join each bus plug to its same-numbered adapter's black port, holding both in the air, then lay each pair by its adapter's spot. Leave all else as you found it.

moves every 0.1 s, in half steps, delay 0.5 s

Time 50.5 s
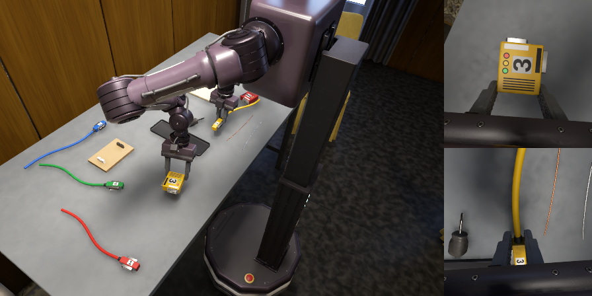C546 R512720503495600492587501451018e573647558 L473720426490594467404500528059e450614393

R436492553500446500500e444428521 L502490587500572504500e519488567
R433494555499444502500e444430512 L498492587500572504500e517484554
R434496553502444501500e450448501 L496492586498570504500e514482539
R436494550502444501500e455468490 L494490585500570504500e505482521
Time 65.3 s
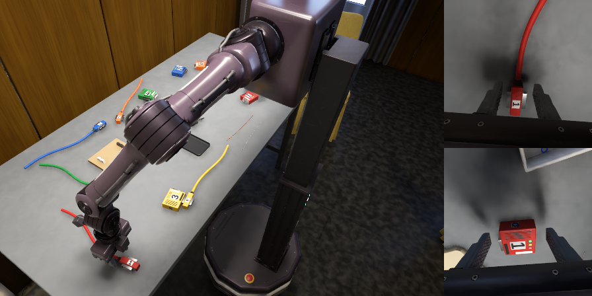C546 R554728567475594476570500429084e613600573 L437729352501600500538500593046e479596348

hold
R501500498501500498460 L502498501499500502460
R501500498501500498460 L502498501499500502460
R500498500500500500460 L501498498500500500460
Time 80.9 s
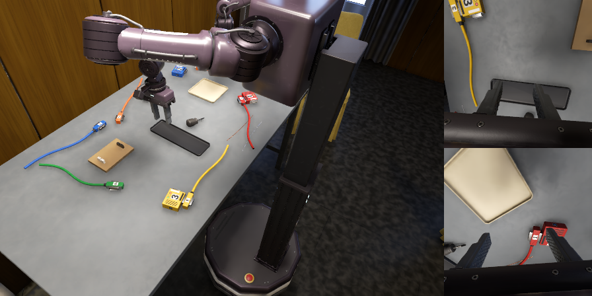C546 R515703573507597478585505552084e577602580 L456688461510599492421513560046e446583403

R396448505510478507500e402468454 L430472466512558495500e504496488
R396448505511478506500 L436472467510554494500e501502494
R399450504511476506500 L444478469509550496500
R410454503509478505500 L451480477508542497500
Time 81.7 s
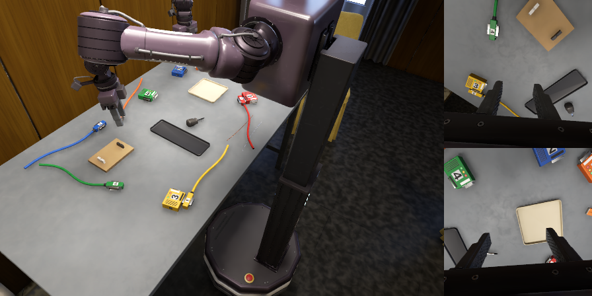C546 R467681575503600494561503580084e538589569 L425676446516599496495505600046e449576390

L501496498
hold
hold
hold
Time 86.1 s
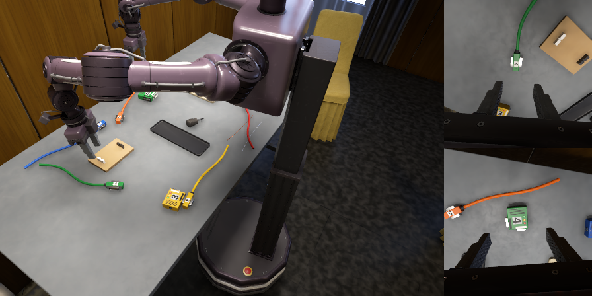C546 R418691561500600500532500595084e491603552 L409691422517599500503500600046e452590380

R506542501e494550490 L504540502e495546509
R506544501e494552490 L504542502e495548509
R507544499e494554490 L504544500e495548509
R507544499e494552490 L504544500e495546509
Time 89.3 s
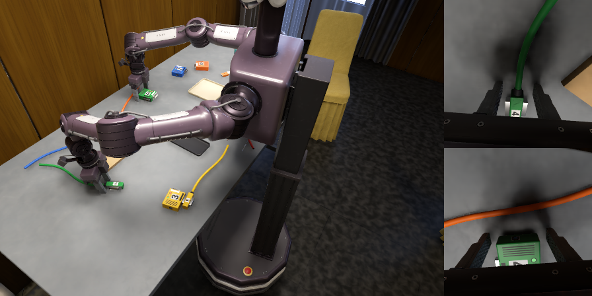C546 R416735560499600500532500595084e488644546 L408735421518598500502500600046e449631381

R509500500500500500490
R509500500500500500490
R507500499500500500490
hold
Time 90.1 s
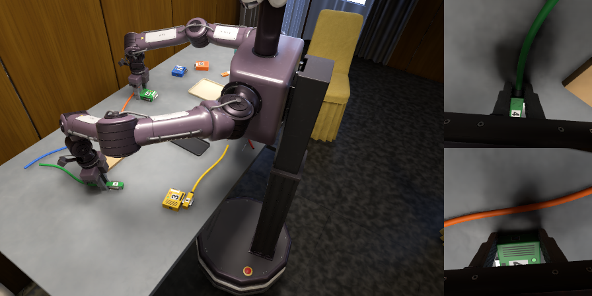C546 R416734560499600500531500595059e487644546 L408735420518598500502500600018e449631381

R509486500 L504480502500500504500
R509476500 L502462501501500507500
R512470495500502500500 L504448500501500507500
R514462490500508500500 L504436502500500509500
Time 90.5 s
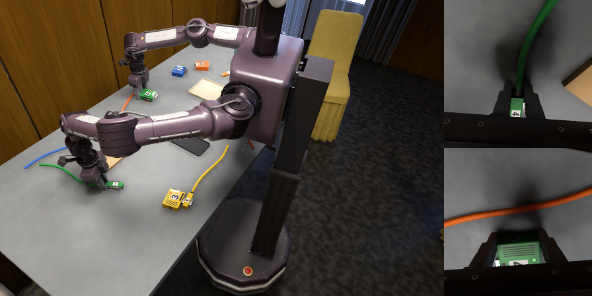C546 R416734560499600500531500595059e487644545 L408735420518598500502500600018e449631381

R517462484498512499500 L504432505499498511500
R521464477497516496500 L505438516499488511500
R527468466497524496500e508476511 L504450531500474509500
R532472451497534496500e513470523 L506466548500460504500
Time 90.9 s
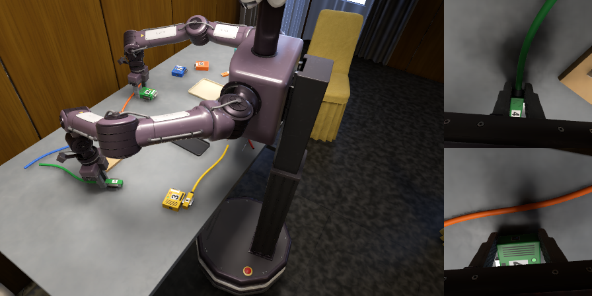C546 R415731560499600501532500595059e488642547 L408729421515599500502500600018e451629378

R539478439497542496500e513472518 L511478566499448502500
R543484435497546496500e512476515 L514488577499438502500
R544484433496546495500e511476510 L515492584500432500500e477490553
R545484431496548495500e508476506 L519494589502430501500e477490558
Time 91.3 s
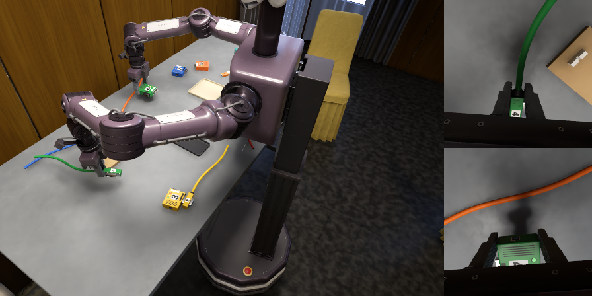C546 R418724556501600500542500591059e490637551 L409716423507600500495500600018e454624373

R544486428496548495500e508480506 L521494590502428501500e478498559
R544488428495548497500e507492508 L523494591500428500500e479494566
R544488428495546497500e507496508 L523494593500430500500e481496571
R540488433495544497500e504494502 L526494597500430500500e482504574
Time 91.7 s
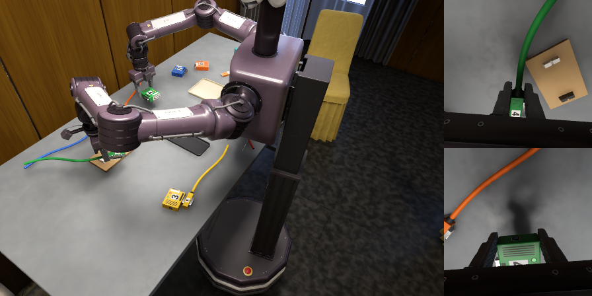C546 R426719543502600498568500573059e494630558 L410712438505600502455500589018e452623378

R533488436495540497500 L529494596500430500500e486502574
R525488443495534497500 L530494590502438501500e492496572
R519492451496526498500 L531496579502450501500e494502567
R513494462498520499500 L531498561500464500500e496506555
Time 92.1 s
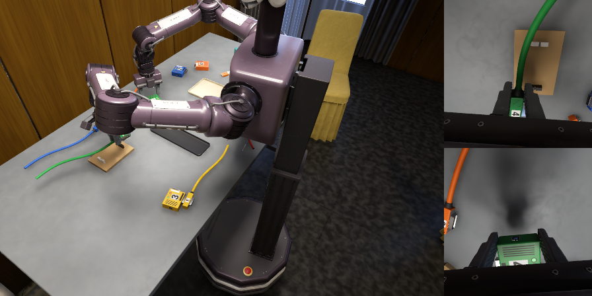C546 R435717527503600493590501544059e497625561 L414711458503600504415500553018e448621390

R507494470497514501500 L530498543500478500500e498506542
R499494479497508501500 L524498524500490500500e500500525
R498496487 L517498511500496500500e502494517
hold
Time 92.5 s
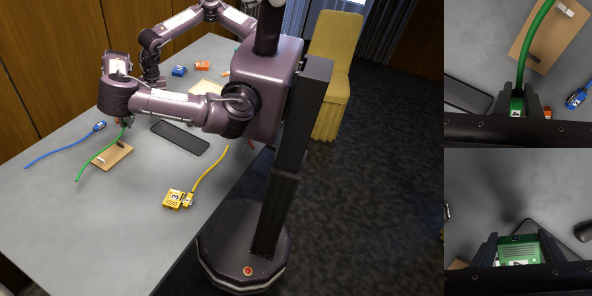C546 R441715514502599489599500517059e498625562 L420710478500600506400500507018e445620405

hold
L503500499
hold
R503498499 L503498499
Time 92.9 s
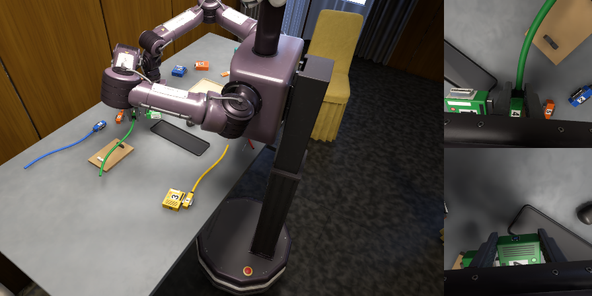C546 R442714508501599488600500508059e497626561 L425710487500600505400500493018e444621414

hold
R501498498
R496496498 L502496496
hold
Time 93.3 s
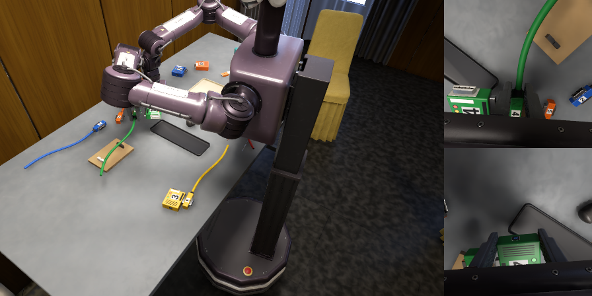C546 R441714507501599488600500508059e497626561 L426711487500600505400500492018e445620414

R500498500
hold
hold
L510498498499498502500
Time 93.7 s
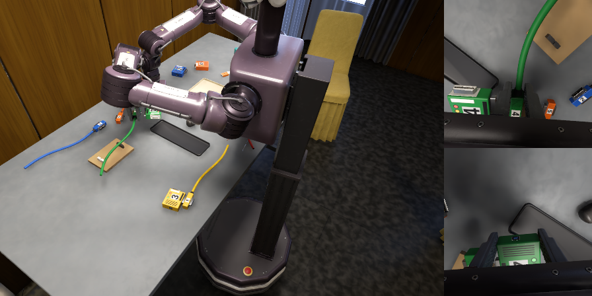C546 R441714507501599488600500508059e497626560 L426711487500600505400500492018e445620414

L515498497497496501500
L517498498
R503498499500502500500 L516498499500498500500
L512500499
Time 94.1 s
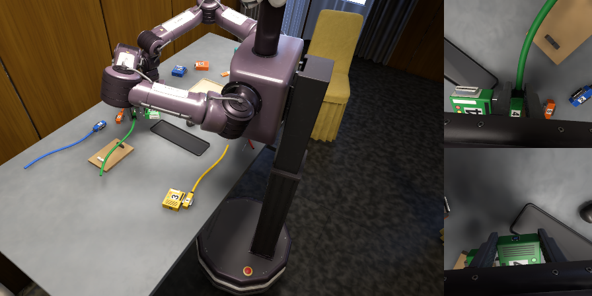C546 R441714507501599488600500508059e497626560 L425710487500600505400500492018e445620414

R500496500 L512500499501500498500
R497496501 L512498499499502497500
R496496500500502504500 L512498502499504497500
R495494497 L513498505502506496500
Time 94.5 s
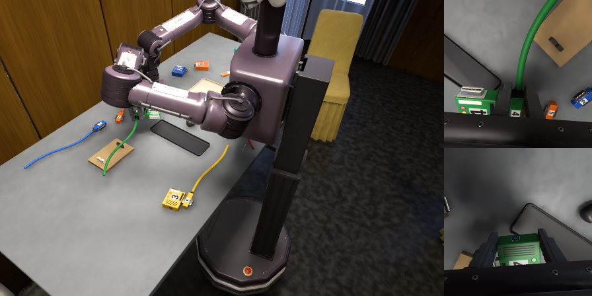C546 R441714507501599488600500508059e497626560 L428710486499600504400500490018e445620414

R494494495498502504500 L517498507
R489492490 L520498510503508495500
R489492487495502504500 L523498512503510495500
R487492486 L526498516504510493500
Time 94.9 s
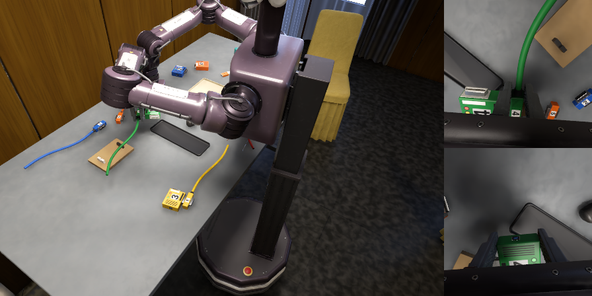C546 R441714507501599488600500508059e496626560 L429710486499600504401500490018e445620414

R485492485496504507500 L527498517504510493500
R484490483 L527498518505512494500
L525498517505512494500
R484490483495502506500
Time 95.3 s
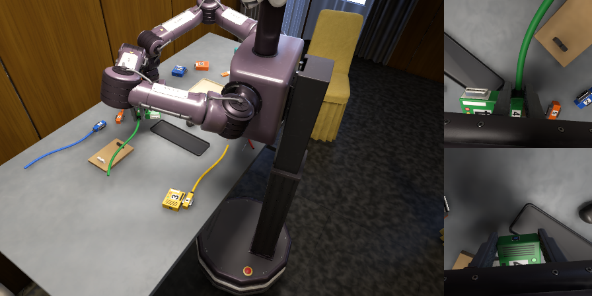C546 R441714507501599488600500509059e497626560 L430710486500600505400500492018e445620413

hold
R489492487495504504500 L518498514505504496500
R496496491498504504500 L511498508504500497500
R498498495499504502500 L507498504502496501500
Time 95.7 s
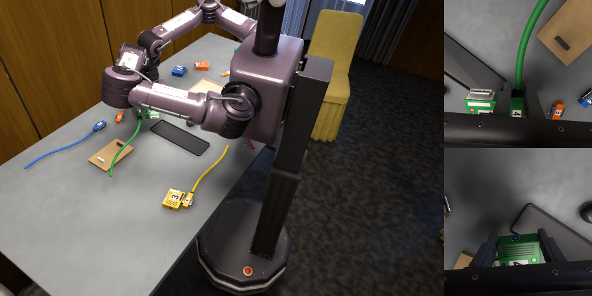C546 R441714507501599488600500508059e497626560 L431710487501600504400501495018e445620414

R501500498 L503498499499494502500
R504500500500502500500 L501498498
R506500501501502498500 L499498497500496500500
hold
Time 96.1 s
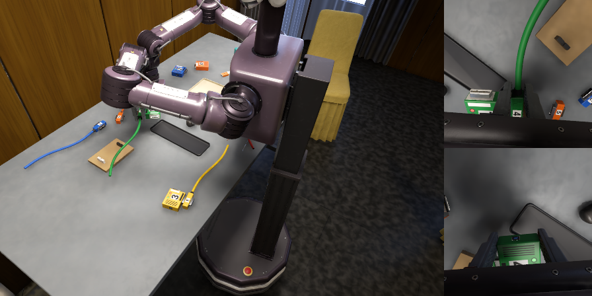C546 R440714507501599488600500509059e497626560 L431710487501600504400501495018e445620414

hold
L499498497501498503515
hold
hold
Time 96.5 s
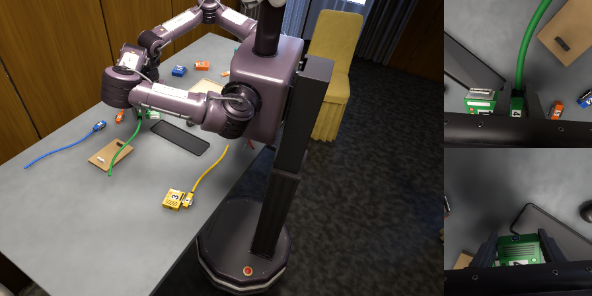C546 R441714507500599488600501508059e497626560 L431710487500600504400500492018e445620414

hold
hold
hold
hold
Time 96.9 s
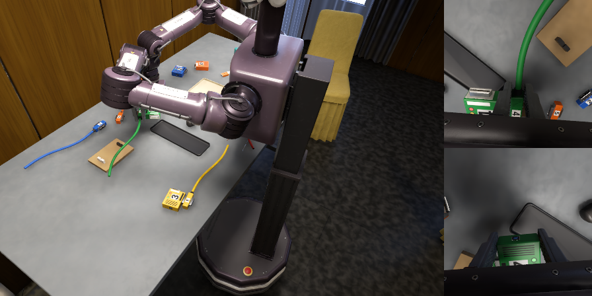C546 R441714507501599488600500508059e497626560 L431711487500600505400500492018e444620413

R501496498 L503494499e503488511
R499496497497500501500 L504490500498502499500e505482512
L506480501e507476508
R502496501499500502500 L504472500e507476504
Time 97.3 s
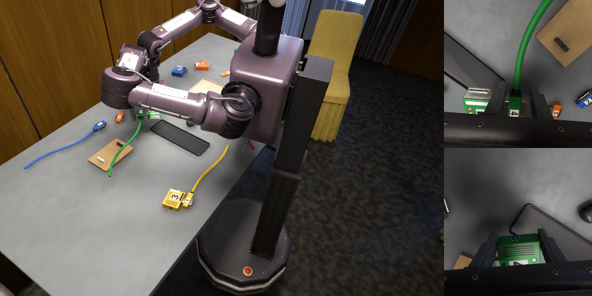C546 R441714507501599488600500508059e496626560 L430710486499600505400500491033e444620413

R499496511499498502500 L503466499e506480501
R493498521499494502500 L504466497e505484498
R484500544500490500500 L502470496e506484501
R477500565500486500500 L501478498e507484504
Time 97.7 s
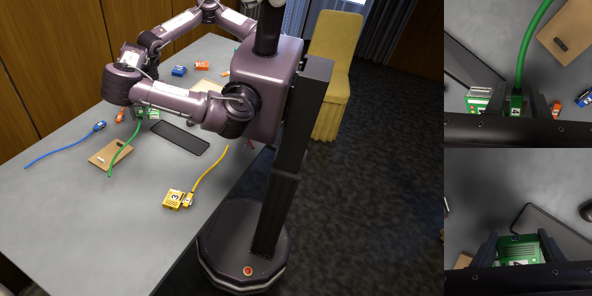C546 R441714507501599488600500508059e496626560 L431709486500600504400500492033e445618414

R470500584499480502500 L502488501e504490505
R463500598499476502500
R462500604500476500500 L503498499
R463500602500476500500
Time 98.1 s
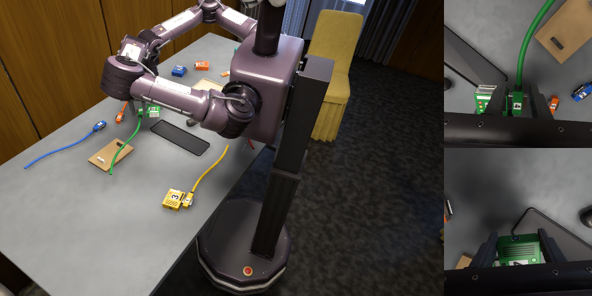C546 R439714511501599488599500511059e497626561 L431702486500600504400500492033e447613413

R462502600501476503500
R464506596501476503500e468512454
R470514584504480502500
R477522567507484504500
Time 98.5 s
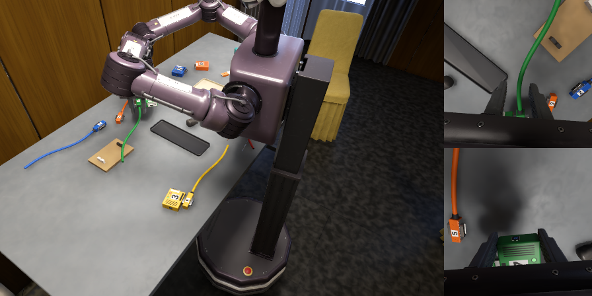C546 R431715530503599488596500526059e498625562 L431700486500600504400500492033e448610413

R487538543508488506500
R495550522510494507500
R503554508511498506500e492546498
R504550500509500505500e497540494
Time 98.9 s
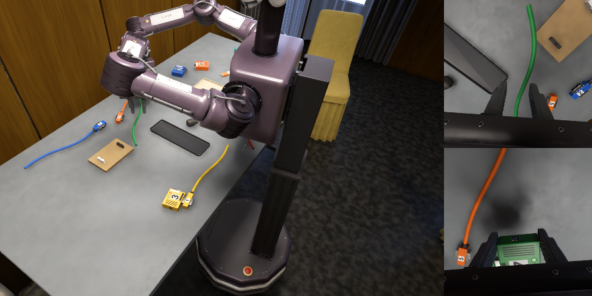C546 R423716552505599489590500543059e494625556 L431700486500600504400500492033e448610413

R505538498505500503500e495530493
R504524497503500504500e497526494
R505514496e495524493
R508510497500500500517e494520490
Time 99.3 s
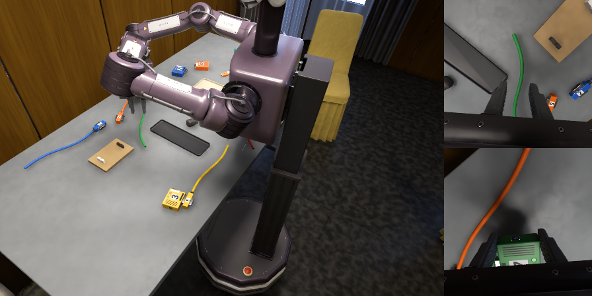C546 R419726561502600497587500550059e491631552 L431700486500600504400500492033e448610413

hold
hold
hold
hold
